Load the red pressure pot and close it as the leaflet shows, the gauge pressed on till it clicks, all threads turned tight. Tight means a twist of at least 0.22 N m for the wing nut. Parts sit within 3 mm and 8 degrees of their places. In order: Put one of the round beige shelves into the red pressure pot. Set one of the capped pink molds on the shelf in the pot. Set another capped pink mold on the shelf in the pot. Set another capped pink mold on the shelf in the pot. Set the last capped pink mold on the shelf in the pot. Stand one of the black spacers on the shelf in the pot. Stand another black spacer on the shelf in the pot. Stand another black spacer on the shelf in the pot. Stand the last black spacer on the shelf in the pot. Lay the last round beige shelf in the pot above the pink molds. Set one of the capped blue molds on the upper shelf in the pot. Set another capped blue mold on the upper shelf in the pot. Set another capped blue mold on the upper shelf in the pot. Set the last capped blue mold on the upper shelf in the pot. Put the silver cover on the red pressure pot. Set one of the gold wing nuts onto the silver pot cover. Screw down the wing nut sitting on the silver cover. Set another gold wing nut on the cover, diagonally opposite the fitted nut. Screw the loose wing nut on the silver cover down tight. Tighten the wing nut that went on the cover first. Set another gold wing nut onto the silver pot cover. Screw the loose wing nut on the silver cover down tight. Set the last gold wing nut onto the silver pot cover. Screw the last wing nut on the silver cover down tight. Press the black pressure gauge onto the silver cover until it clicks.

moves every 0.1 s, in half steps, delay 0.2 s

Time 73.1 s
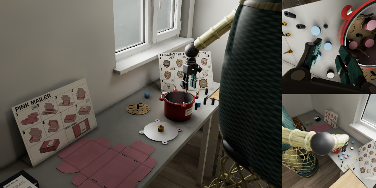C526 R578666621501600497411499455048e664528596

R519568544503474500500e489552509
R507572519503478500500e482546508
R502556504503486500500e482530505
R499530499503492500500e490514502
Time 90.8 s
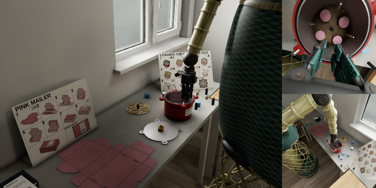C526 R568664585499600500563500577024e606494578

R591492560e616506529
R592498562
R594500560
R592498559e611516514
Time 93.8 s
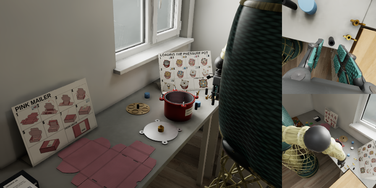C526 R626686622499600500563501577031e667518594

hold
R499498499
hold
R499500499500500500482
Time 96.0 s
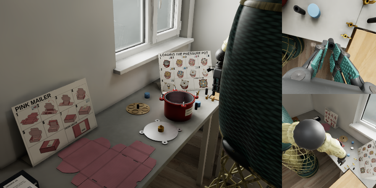C526 R623670621498600500563501577017e672508589

R402472468e423474498
R399476469e423480498
R399476469500500500500e425484497
R401478467e425486494
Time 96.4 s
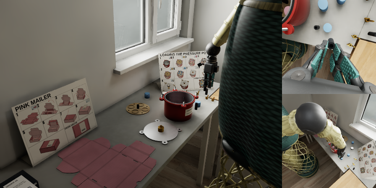C526 R604661616499600500563501577017e660499588

R399478469e429488492
R398476470e429488490
R399476469e430490488
R401478467e433492488
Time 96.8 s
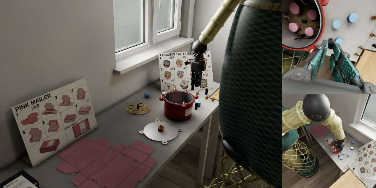C526 R582657609499600500563501577017e643495586

R402478468e434494486
R404482470e434498486
R415504475e434514492
R434526478e438528498
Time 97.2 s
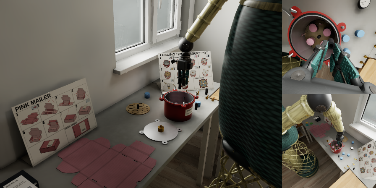C526 R560652602499600500563501577017e627493584

R461538489e458530502
R486536495e475526504
R499520499e489514503
Re496504502
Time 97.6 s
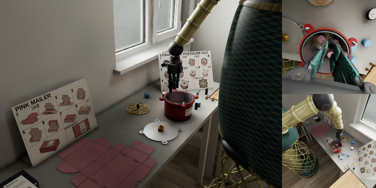C526 R548658599500600499563501577017e614498583

hold
hold
hold
hold
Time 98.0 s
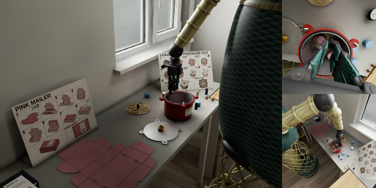C526 R548659598499600499563501577017e613500583

R503500503
hold
hold
hold
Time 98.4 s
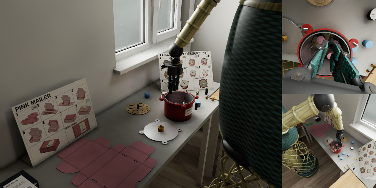C526 R549659599499600499563501577017e613500583

R497510497
R496520496
R497530497
R499532499
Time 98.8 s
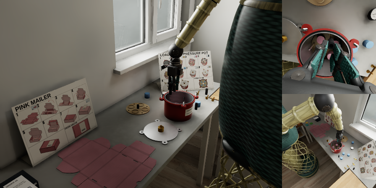C526 R548661598499600499563501578017e613500583

R499534499e485526505
R497536500e485528505
R499554499e475540507
R500570500e471552509
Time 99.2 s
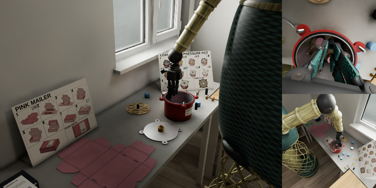C526 R548668598499600499563501577017e609505584

R500568500e472550507
R499554499e479542505
R499536499e483526501
R500524497e489520501
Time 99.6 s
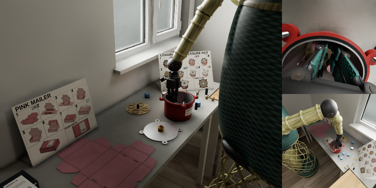C526 R548682598499600499563501577017e604515586

Re494508500
R499502499
hold
hold
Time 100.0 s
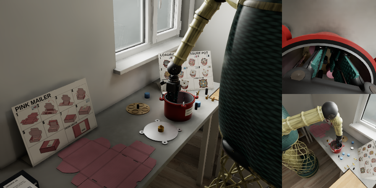C526 R548686598499600500563501577017e601520586

R499500499500500500510
R499500499500500500506
hold
hold
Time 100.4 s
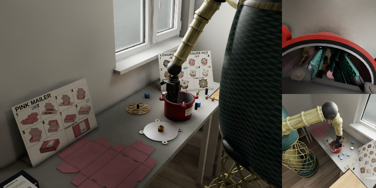C526 R548686598499600500563501577023e601520586

R501496501
R501482501
R501464499
R501434499e527450494
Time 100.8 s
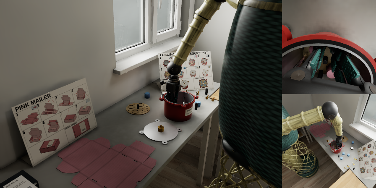C526 R548686598499600500563501577023e601520587

R503410500e539434492
R509402508500504500500e551430492
R518410519500508500521e556440494
R540442539499518499500e564464504
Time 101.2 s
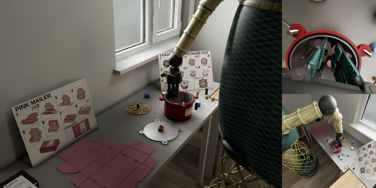C526 R548670599499600500564501577023e606509585

R561472560499526499500e569486513
R575494573500530500500e569502519
R578500575500532500500e565508518
R577504572500532500500e563512516
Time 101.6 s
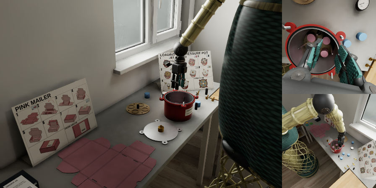C526 R558659609499600500574501567044e620500585

R576502574500532500500e562514515
R576502574500532500500e559514512
R578502575501532499500e554516511
R579502574501532499500
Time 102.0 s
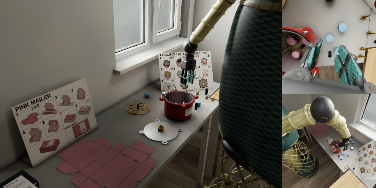C526 R576660625499600500588501547044e634502589

R579502574500532500500
R575502573500532500500
R575502573501532499500e546524509
R573502574501530499500
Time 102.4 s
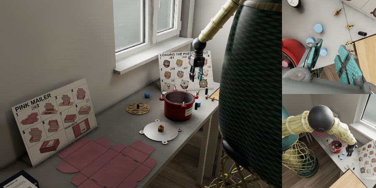C526 R593660641499600500597501524044e647506591

R576502574500530500500
R576502574500532500500
R572508570501534499500e530534508
R558530558501534499500
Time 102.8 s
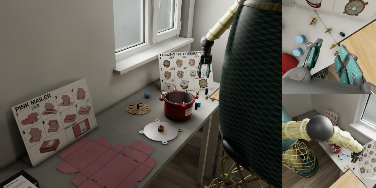C526 R610661658499600500600501500044e657512593

R546556544501534499500
R524578524501534499500
R509586508503530500500
R500570500503522500500
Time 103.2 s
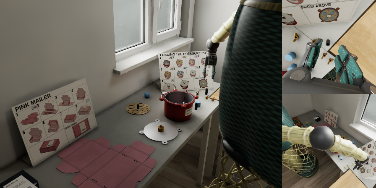C526 R622670670500600500597500474044e661522595

R497542497501514501500
R496518496
R497504497
hold
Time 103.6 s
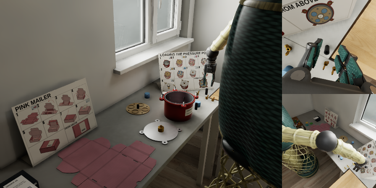C526 R623683670499600500592501460044e656533598

hold
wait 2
R498498496
hold
hold
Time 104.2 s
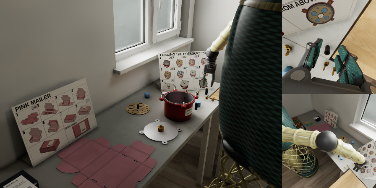C526 R623683670499600501592501461044e656533598

hold
R497514500501500499486
R497532503e496532504
R499538501e499536504
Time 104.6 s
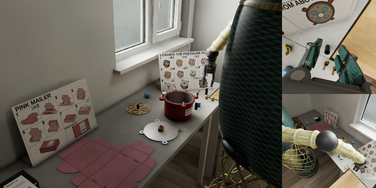C526 R622683670499600501592501461044e656533598

R503534500
R499518499
R496504499500500500500
hold
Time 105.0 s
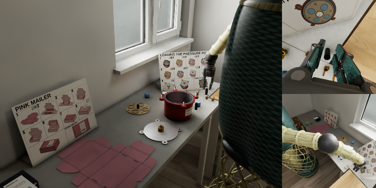C526 R622691670500600501592500461030e655540599

hold
R501500499500500500482
hold
hold
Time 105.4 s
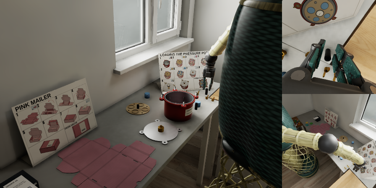C526 R622691670500600501592500461030e654541599

hold
hold
R500498500500500500494
hold
hold
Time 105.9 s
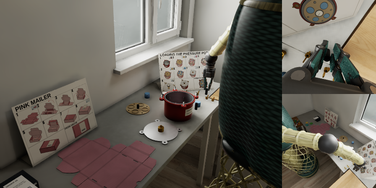C526 R622691670500600501592501460017e655541599

hold
R499484499
R499464499
R497436497
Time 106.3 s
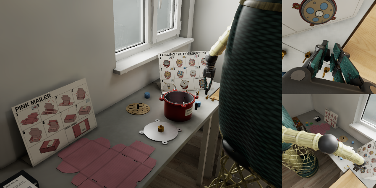C526 R622691670500600500592500460017e655541599

R495414493
R485408478500502500500
R468418458e496418483
R450444439499504499500e478428483
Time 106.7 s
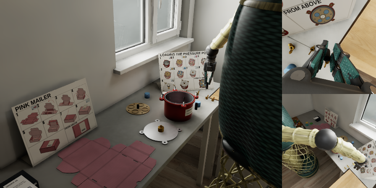C526 R621676669499600501592501460017e656530597

R439468427499506499500e460442485
R435480420499508499500
R436482418499508499500
R435480420499506501500
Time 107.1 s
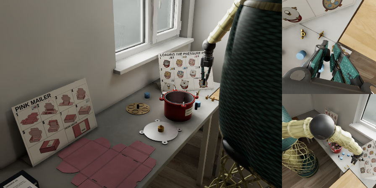C526 R610666656500600501590501457017e652513594

R435480420499506501500
R435480420499506499500e438458476
R433482419499506499500
R432482420500506500500
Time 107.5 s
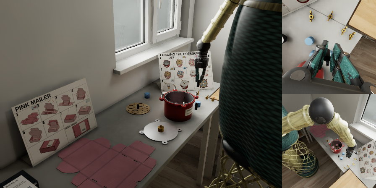C526 R596662639499600501588501452017e638502589

R435482420500506500500
R435480420499506501500
R436482418497506500500
R435482420499506499500e433470461
